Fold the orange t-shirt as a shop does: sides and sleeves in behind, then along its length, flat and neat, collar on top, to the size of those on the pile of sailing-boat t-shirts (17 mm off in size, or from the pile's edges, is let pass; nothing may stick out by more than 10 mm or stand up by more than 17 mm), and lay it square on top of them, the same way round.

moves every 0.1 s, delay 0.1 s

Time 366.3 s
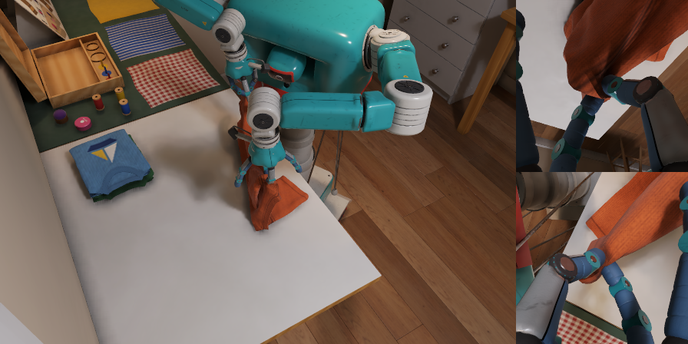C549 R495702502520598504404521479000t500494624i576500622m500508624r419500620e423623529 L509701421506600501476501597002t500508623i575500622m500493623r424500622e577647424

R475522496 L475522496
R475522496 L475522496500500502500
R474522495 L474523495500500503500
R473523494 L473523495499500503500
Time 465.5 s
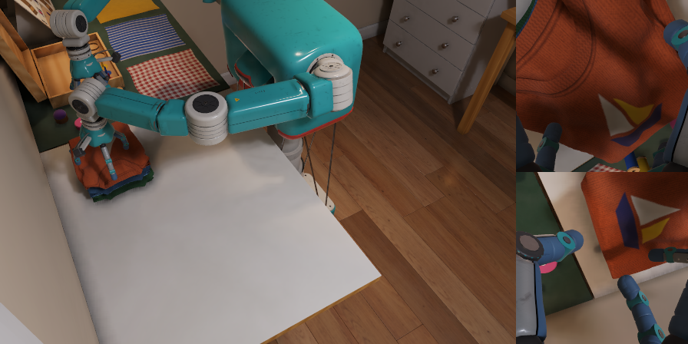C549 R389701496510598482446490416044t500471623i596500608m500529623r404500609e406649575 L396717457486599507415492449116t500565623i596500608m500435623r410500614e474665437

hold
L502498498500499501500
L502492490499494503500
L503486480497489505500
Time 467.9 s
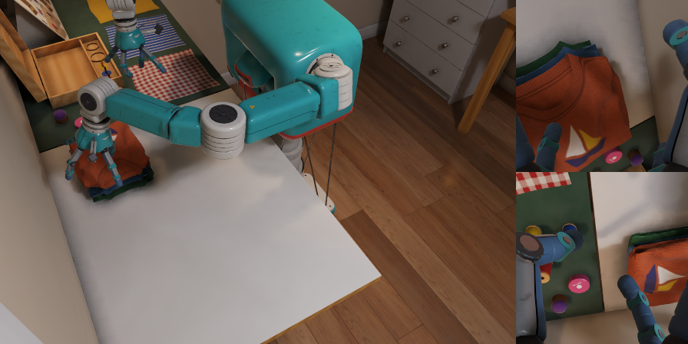C549 R414696525501599486465487407044t500471623i596500608m500529623r404500609e410641604 L398704435467594489448472419116t500565624i596500608m500435623r410500614e484657419

R530493533502494503500
R530493533502493503500
R530493533501493503500
R528494530501494503500
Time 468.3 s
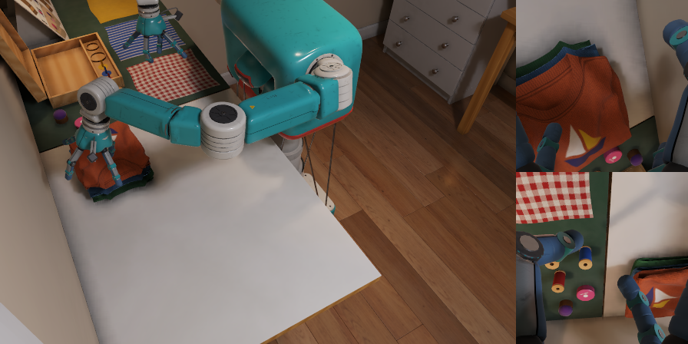C549 R427693539498599488475487404044t500471623i596500608m500529623r404500609e415638617 L398703435467594489448472419116t500565624i596500608m500435623r410500614e484657419

R518496519
hold
hold
R500498500
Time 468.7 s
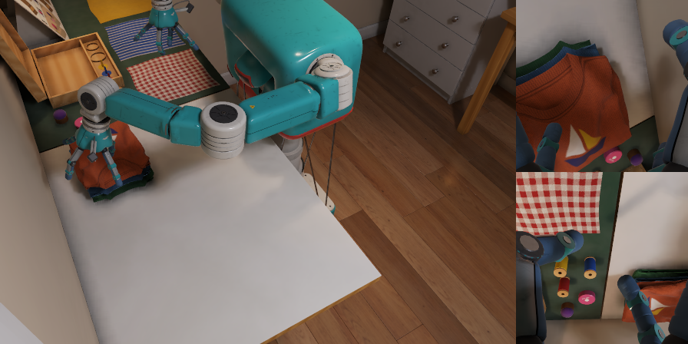C549 R433692546496599488479487403044t500471623i596500608m500529623r404500609e420637624 L398703435467594488448472419116t500565624i596500608m500435623r410500614e484657419

hold
L502498499 B500500499
R501499501 B499500497
R501499502 L501499498 B499500495
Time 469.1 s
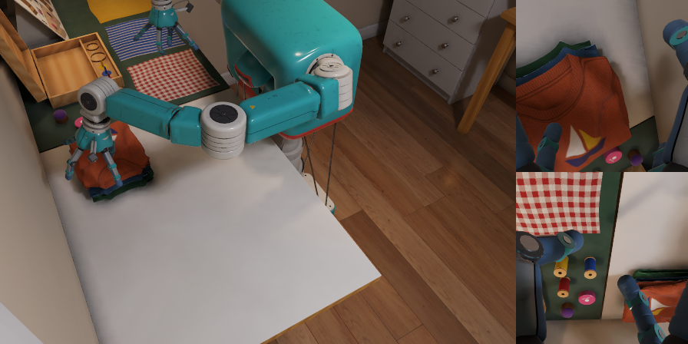C549 R433692546496599488479488403044t500471623i596500608m500529623r404500609e420637624 L398703434467594488448472419116t500565624i596500608m500435623r410500614e484657419

R502499504500501500500 L501498498500499500500 B499500492
R502499504 L501498497 B498500490
R502499504500501500500 L502498496500499500500 B497499488
R501498504 L503498494500499500500 B497499487
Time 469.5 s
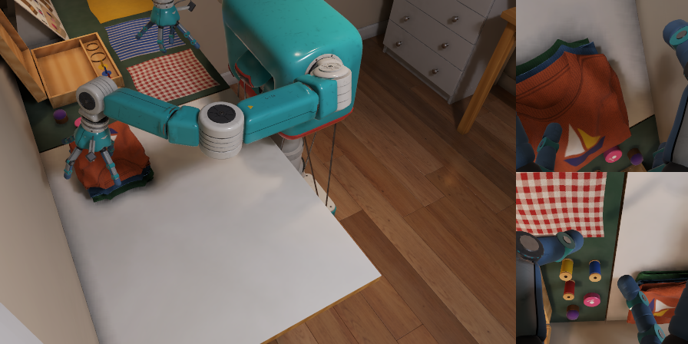C549 R434692549496599488476488404044t500471623i596500608m500529623r404500609e423637627 L397703436467594489447472420116t500565624i596500608m500435623r410500614e483657419

R501498504 L504498491500498500500 B497499486
R501499504500501500500 L504499489500498500500 B497498484
R501499504 L505499488500497500500 B496497483
R501499503 L506498488500497500500 B495497482
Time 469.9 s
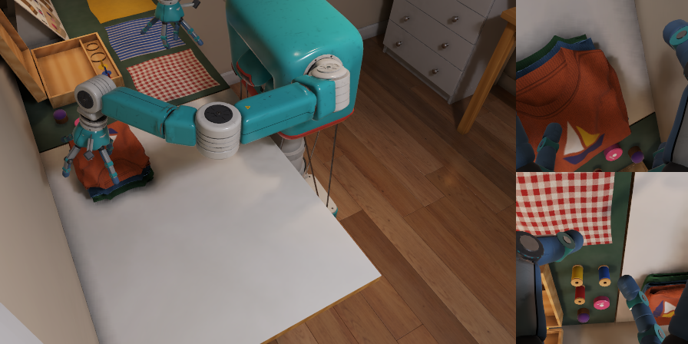C549 R436692555495599489471488405044t500471623i596500608m500529623r404500609e429637632 L396703437467594489446472421116t500565624i596500608m500435623r410500614e482657419

R501499504500501500500 L507498486500497500500 B495496479
R501498505e497513504 L506498485500497500500 B495496476
R501498505500501500500e491526503 L506499486500497500500 B495495475
R500500504500501500500e490527501 L506499484500497500500 B494494474
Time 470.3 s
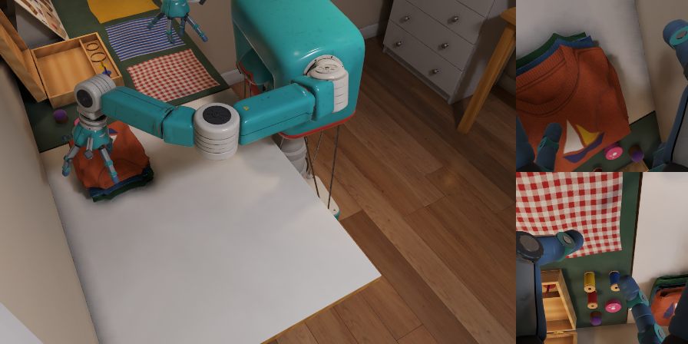C549 R440692560495599489466488407044t500471623i596500608m500529623r404500609e437639639 L396703437467594490446472421116t500565624i596500608m500435623r410500614e481657418

R501499504e493522501 L507498483500496500500 B494493472
R503503506502501499500e493521500 L509498481500496500500 B494492470
R507520515509502493500e491524498 L508498483499496500500 B495492469
R506518513509501493500e493516497 L508499481500496500500 B495491468
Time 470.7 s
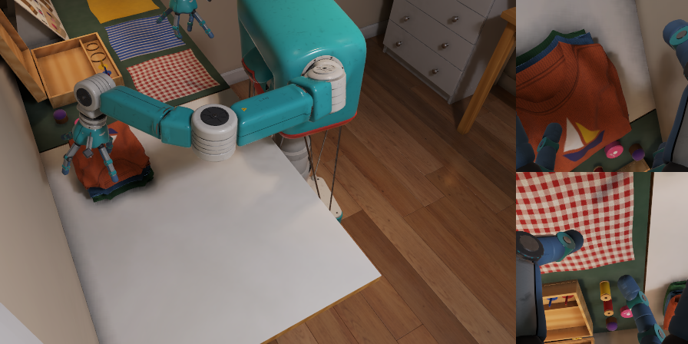C549 R446694569496600492458491410044t500471623i596500608m500529623r404500609e443649645 L395703438467594490445472421116t500565624i596500608m500435623r410500614e480657417

R503506507506500498500e494509496 L508499480500496500500 B495490468
R502498502e497502497 L510498478500495500500 B495489467
R502499503503499500500e497501496 L511498479500495500500 B495488466
R501500504504498500500e496501497 L510498480500496500500 B495487466
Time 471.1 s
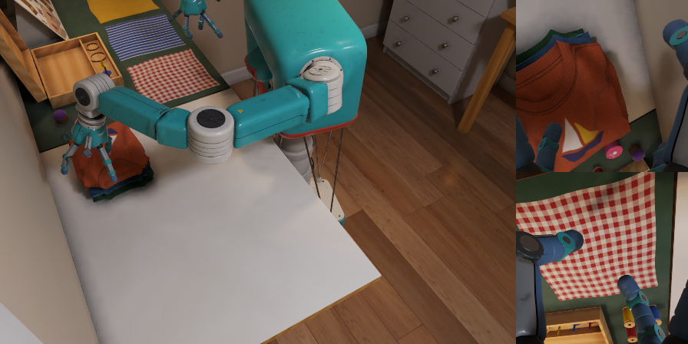C549 R453698578501600500451500413044t500471623i596500608m500529623r404500609e451654650 L395703439467594490445472421116t500565624i596500608m500435623r410500614e478657415

R501500503e497503497 L509499480500496500500 B495486465
R502499502503499500500 L510499479500495500500 B496485464
R503500503504498500500 L510498481500496500500 B497485463
R501499502502499500500 L508498481500496500500 B497484466
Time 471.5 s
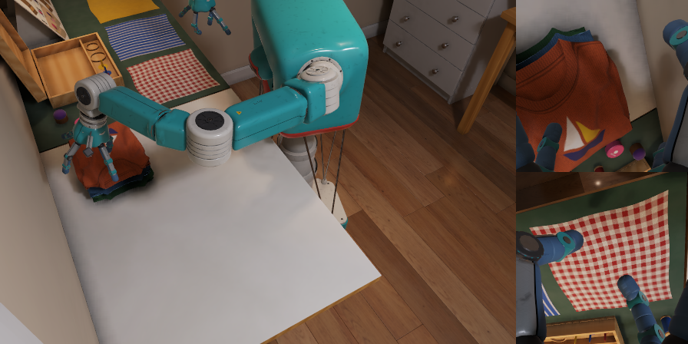C549 R459698584501600505448504415044t500471623i596500608m500529623r404500609e461655654 L395704439467594490445472421116t500565624i596500608m500435623r410500614e477657413

R499497501498501500500 L509499479500496500500 B498483467
R499496501496502501500 L511498479500495500500 B498482466
R499496501496502501500e510494507 L511498482500496500500 B499481470
R498495499494502502500e515490509 L511499480500496500500 B499480470
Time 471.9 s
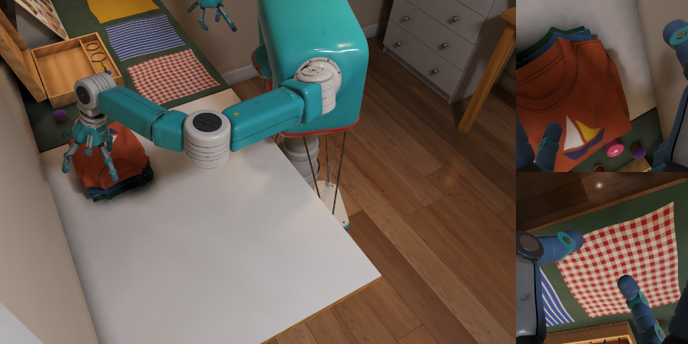C549 R465698590501600503441503419044t500471623i596500608m500529623r404500609e473654659 L395703439467594490445472421116t500565624i596500608m500435623r410500614e476656411

R497495499493502502500e516492509 L509498482500496500500 B499480474
R493483493491499508500e516486507 L510498481499495500500 B499479475
R493480493493498509500e512485503 L510498484500496500500 B500478475
R496490497e509485501 L509499485500497500500 B500477479
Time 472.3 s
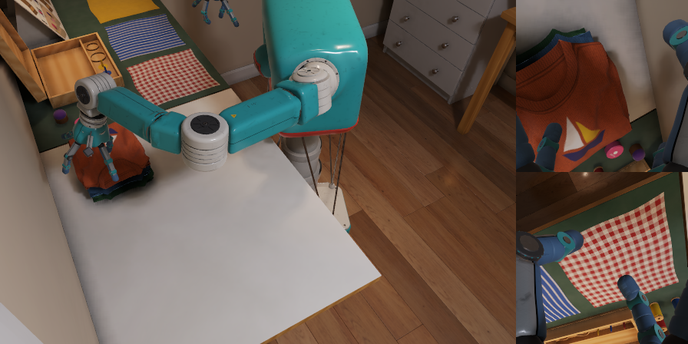C549 R467693592492599492437489424044t500471623i596500608m500529623r404500609e489649665 L395703439467594489445472421116t500565624i596500608m500435623r410500614e476656409

R497499499500499500500e507482498 L508500486500497500500 B500477483
R498499498e505481497 L509498485500497500500 B501476483
R500498498500499500500e504485497 L508497488500498500500 B501476485
R498499499e502490498 L507498491500498500500 B501475492
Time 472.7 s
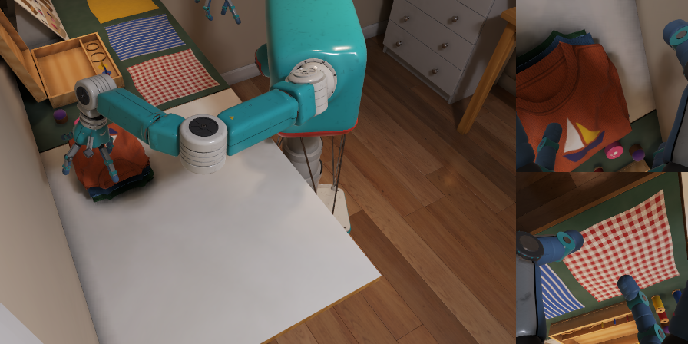C549 R469692594491599492434488425044t500471623i596500608m500529623r404500609e499642666 L396703439467594490445472421116t500565624i596500608m500435623r410500614e475655407

R497499497500498500500e499493497 L508500489500498500500 B502475493
Re498495497 L506499492500498500500
R499499498 L505499494500498500500
R498499497500499500500 L506498494
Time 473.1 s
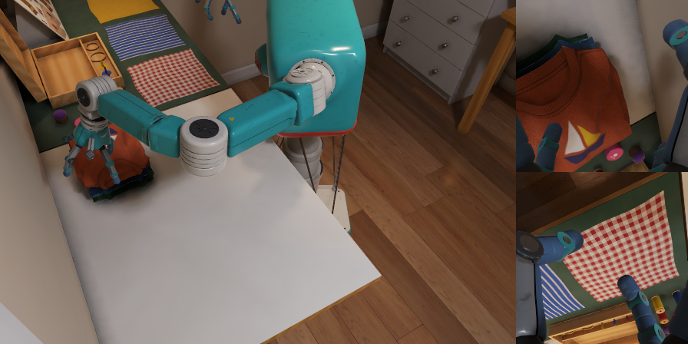C549 R469692594491599492435488425044t500471623i596500608m500529623r404500609e502639666 L397703437467594489446472420116t500565624i596500608m500435623r410500614e475655405

R498499497e497497498 L505499494500499500500
R499499499500499500500e500496498
R500498500 L501498499
hold
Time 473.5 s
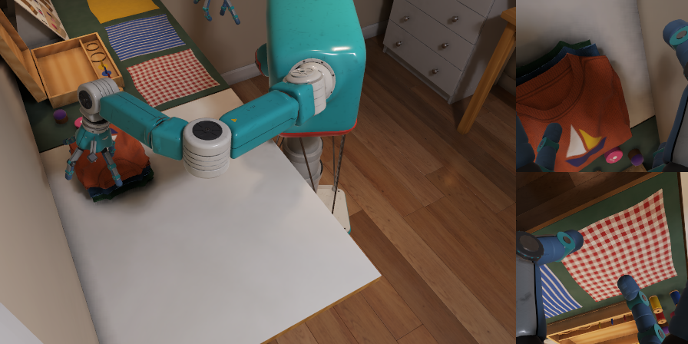C549 R468692593491599492436488424044t500471623i596500608m500529623r404500609e501637665 L398704435467594489447472420116t500565624i596500608m500435623r410500614e477655404

L501498500
hold
hold
hold
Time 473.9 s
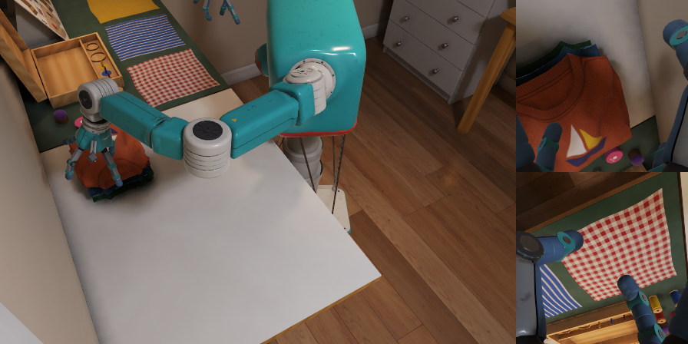C549 R468692593491599492436488424044t500471623i596500608m500529623r404500609e501637665 L398704435467594489447472420116t500565624i596500608m500435623r410500614e477655404

L498503508502505497500t500502500m500499500 B500500500
L494509515504510493500t500503500m500497500
L493511521505512492500
L492511518504512492500t500503500m500497500
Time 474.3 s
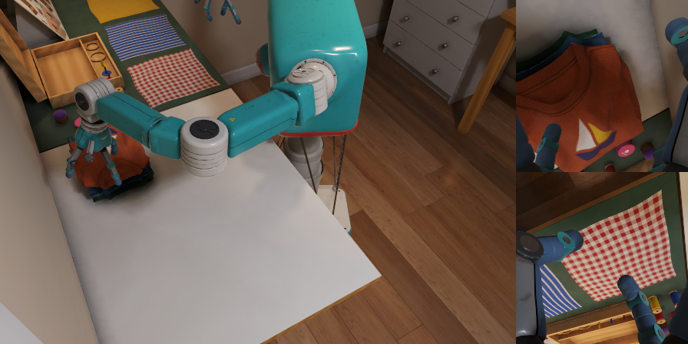C549 R469692593491599492436488424044t500471623i596500608m500529623r404500609e501637665 L397706439473596495439479424120t500567624i596500608m500433623r410500614e475656406

L492511517504512492500
L494510517505512492500t500502500m500498500
L494510518505512492500
L492511518504511492500t500502500m500497500
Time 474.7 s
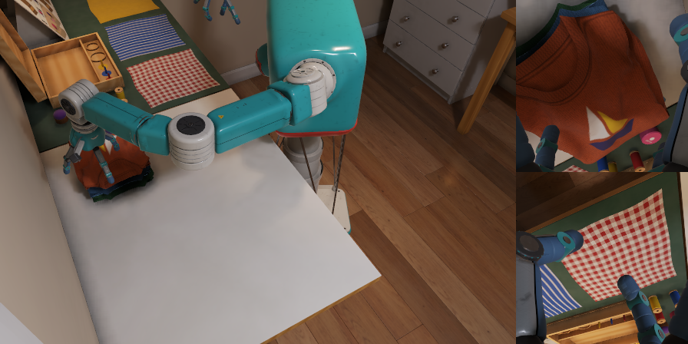C549 R468692593491599492436488424044t500471623i596500608m500529623r404500609e501637665 L394711447485599506424492436126t500570623i596500608m500430623r410500614e468660414

L492511518504511492500m500498500
L494510517504511492500
L497505511503507495500
hold
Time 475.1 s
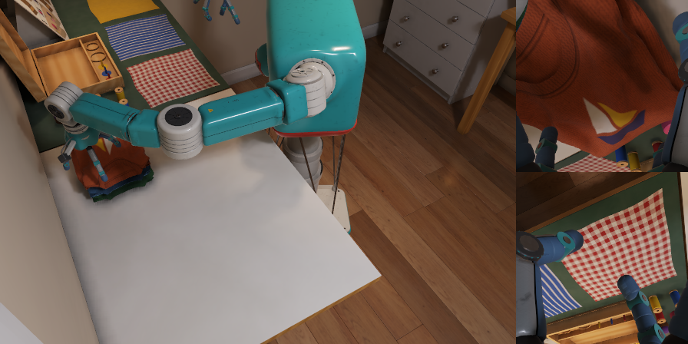C549 R468692593491599492436488424044t500471623i596500608m500529623r404500609e500637665 L391716454497599512415504447126t500571623i596500608m500428623r410500614e461664425

hold
hold
L500504499501500498500
L500510499502500496500
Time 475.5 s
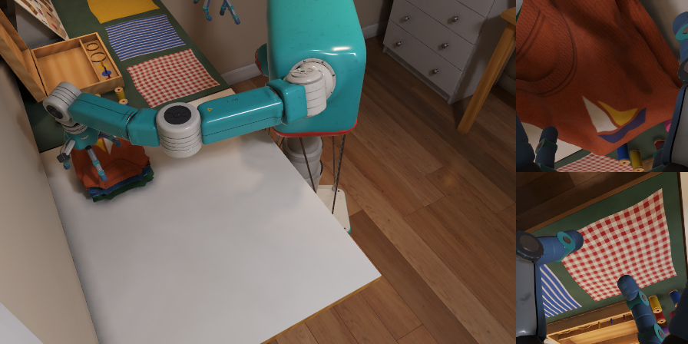C549 R468692593491599492436488424044t500471623i596500608m500529623r404500609e500637665 L390717455499599513414506449126t500572623i596500608m500428623r410500614e460665427

L500512499502500495500
L500511499502500495500
L501509500502500497500
L502508500
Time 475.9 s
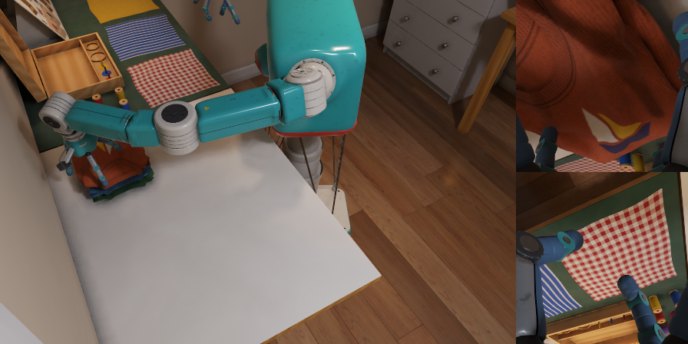C549 R468692593491599492436488424044t500471623i596500608m500529623r404500609e500637665 L390722455507598517415514450126t500572623i596500608m500428623r410500614e458668431

L502507500
L501506500500500499500
L501506500
L501506501t500499500m500501500r494500494
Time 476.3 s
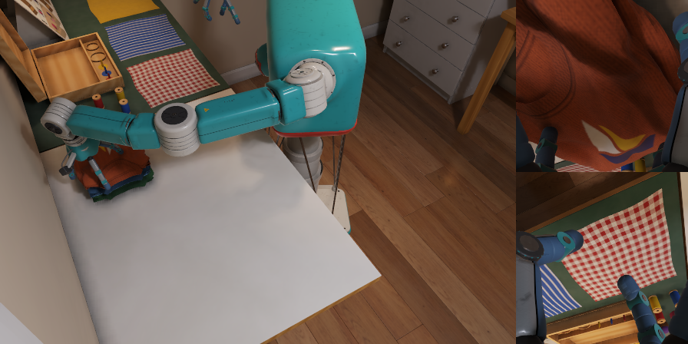C549 R468692593491599492436488424044t500471623i596500608m500529623r404500609e500637665 L391726455508598517415516450126t500572623i596500608m500428623r410500614e458670432

L502503501t500496501i499500501m500507502r494500495
L502500501501500500500t500497500i501500500m500504500r494500495
L503498501t500498501i500500501m500504502
L503498501500500500500t500494501i496500503m500509502r499500499
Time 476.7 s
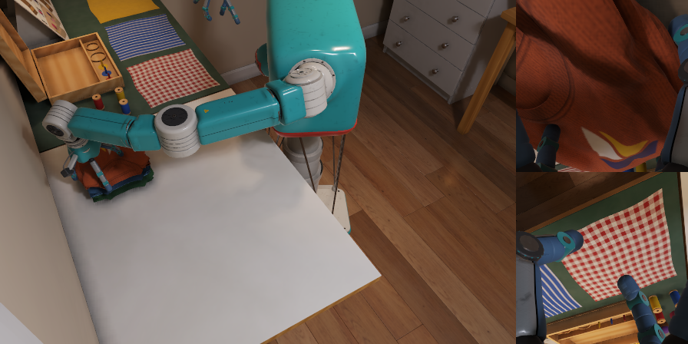C549 R468692593491599492436488424044t500471623i596500608m500529623r404500609e500637665 L391727455508598518415516450122t500568624i597500608m500433624r406500611e458671432

Lt500491502i494500505m500513503r504500503
L502498500i495500504r506500505
L503498501t500496500i495500504m500506500r505500504
L503498501i495500504m500501499r505500504
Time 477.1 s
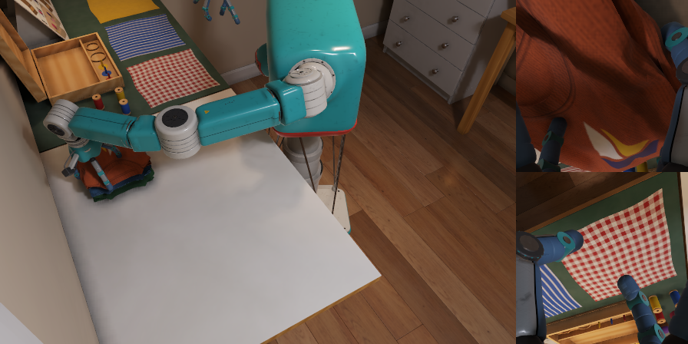C549 R468692593491599492436488424044t500471623i596500608m500529623r404500609e500637665 L392727456508598518415516450105t500562625i591500613m500443626r409500613e458671431

L503498501i494500504m500500499
L503498502t500497499m500502499r502500501
L503498502t500495499m500504499r500500499
L503498501t500494499i497500501m500505499r499500499
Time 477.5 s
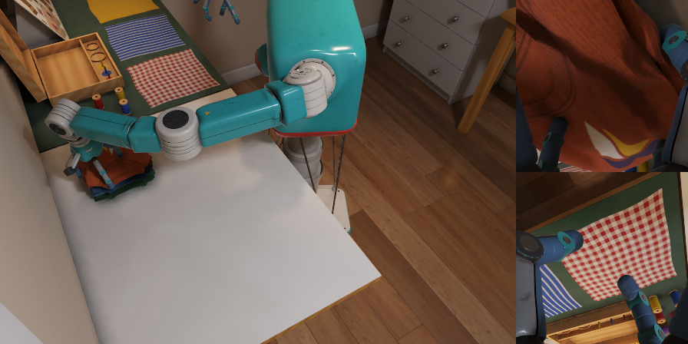C549 R468692593491599492436488424044t500471623i596500608m500529623r404500609e500637665 L393727456508598518415516450102t500560624i585500617m500445625r413500616e459671430

L503498501t500494500i498500501m500505499r502500501
Lt500494500m500505499r504500503
L502498501t500493500i499500501m500505499r505500503
hold
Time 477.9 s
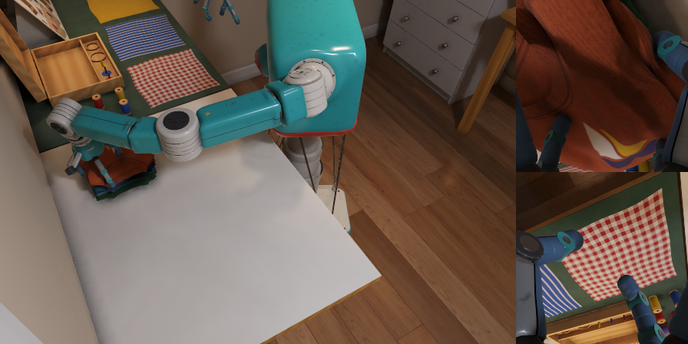C549 R468692593491599492436488424044t500471623i596500608m500529623r404500609e500637665 L393727457508598518415516450090t500554624i583500618m500451624r415500617e459671429

L501498500t500495499i501500500
Li502500499r498500499
Li504500497r496500497
Lt500499500i505500497r494500496
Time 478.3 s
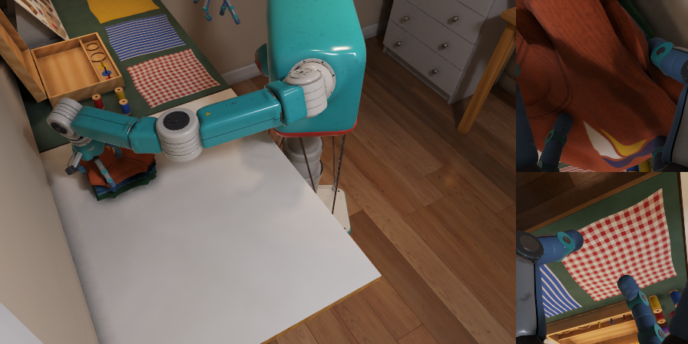C549 R468692593491599492436488424044t500471623i596500608m500529623r404500609e500637665 L393727457508598518415516450082t500549623i584500618m500453624r416500618e459670429

Lt500499500i506500496r494500496
Lr495500497
Lt500499500i504500496r496500497
Lt500499500i505500496m500501500r497500498
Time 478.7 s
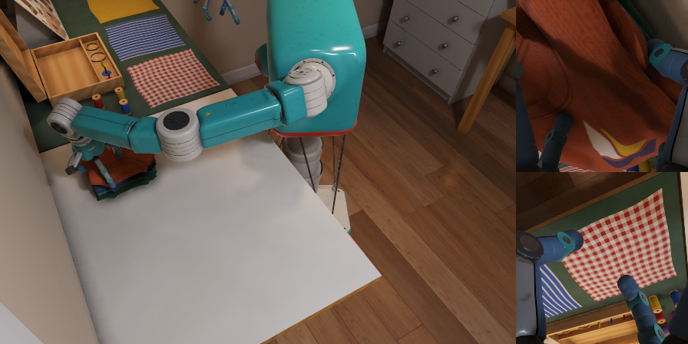C549 R468692593491599492436488424044t500471623i596500608m500529623r404500609e500637665 L393727457508598518415516450081t500548623i589500615m500453624r410500613e459670429

hold
Lr498500498
Lt500499500r498500499
hold
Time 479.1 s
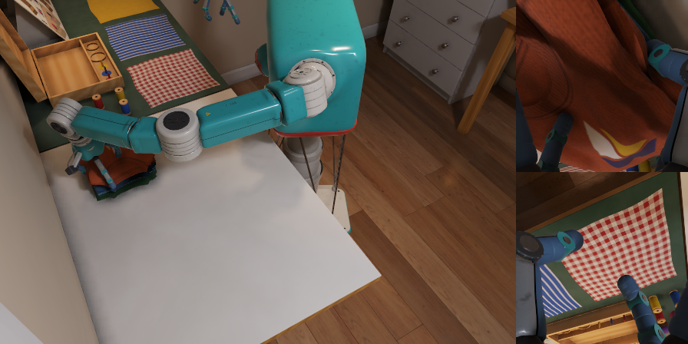C549 R468692593491599492436488424044t500471623i596500608m500529623r404500609e500637665 L393727457508598518415516450080t500547623i594500611m500453624r407500612e459670429

Li501500499
L500497500501500499500
L500496500502500497500
L500495500502500496500
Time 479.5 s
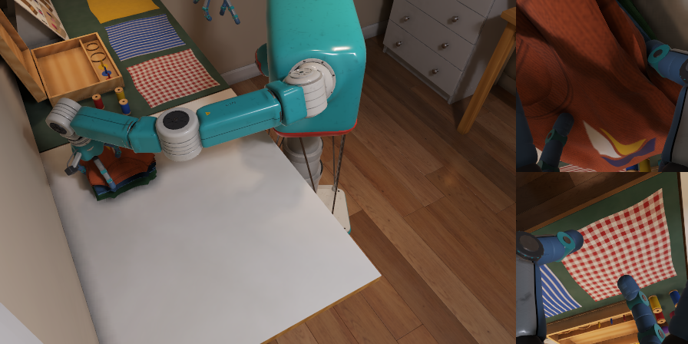C549 R468692593491599492436488424044t500471623i596500608m500529623r404500609e500637665 L393726457509598519415518450080t500547623i594500611m500454624r406500610e459670429

L500496501501500497500m500501500
L501496501501500498500t500508500i503500497m500492500r498500498
L503498501t500510500m500488500
L503498501t500510500
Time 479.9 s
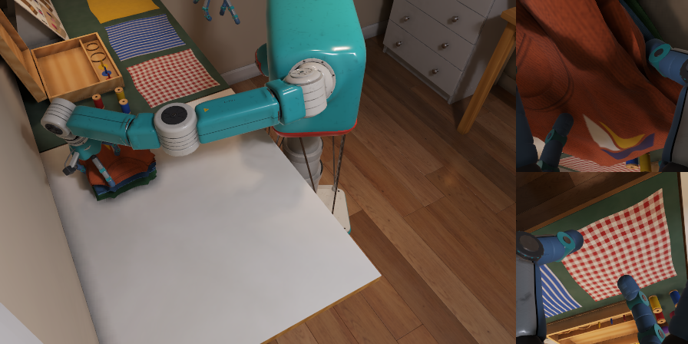C549 R468692593491599492436488424044t500471623i596500608m500529623r404500609e500637665 L393725457513597521416522450086t500550623i593500611m500451624r405500610e457670433

L504498501t500506500i502500498
L504498502
L503498501500500499500
L502498500i502500498
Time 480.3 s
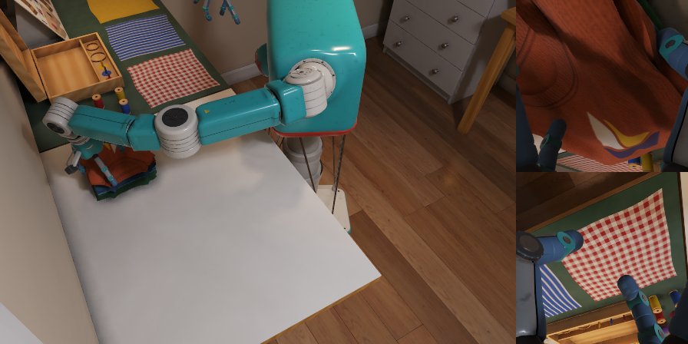C549 R468692593491599492436488424044t500471623i596500608m500529623r404500609e500637665 L394725458513597521416522450102t500558623i593500612m500442624r404500608e458670431

hold
L501499500i502500498
Li502500498
Li502500498
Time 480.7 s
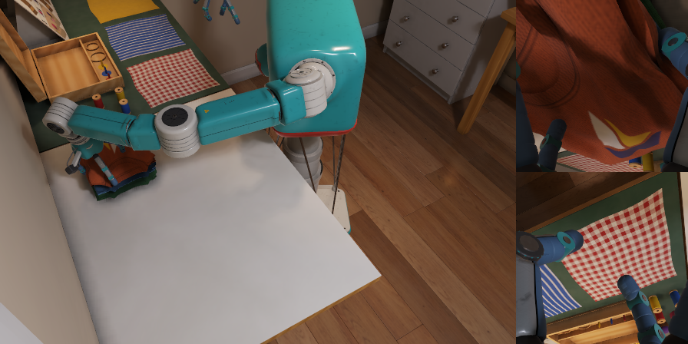C549 R468692593491599492436488424044t500471623i596500608m500529623r404500609e500637665 L395725458514597521416523450103t500558623i591500613m500442624r404500608e458670432

hold
hold
L502497500i504500497
L503496500
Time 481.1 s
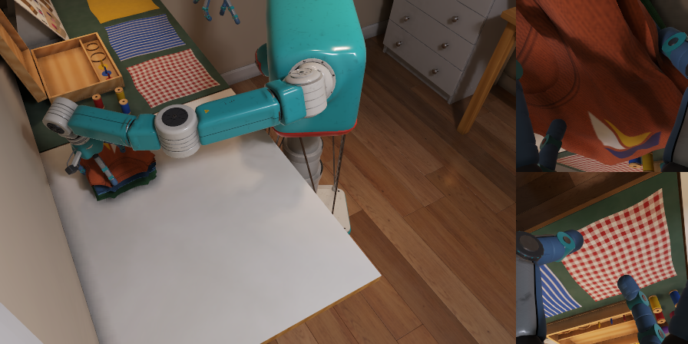C549 R468692593491599492436488424044t500471623i596500608m500529623r404500609e500637665 L395725458514597521416523450103t500558623i590500614m500442624r404500608e458670432

L504496500
L504497501i503500497
L504497502i503500497
L504497502i503500497
